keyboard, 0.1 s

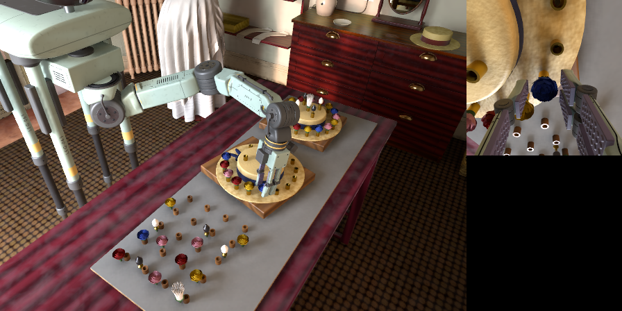R 101 740 770, -14 99 -8, 51 0 -86, 38. Base. Camera 1639, 1 63 78, 100 -1 0

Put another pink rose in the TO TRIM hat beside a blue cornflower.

> r3
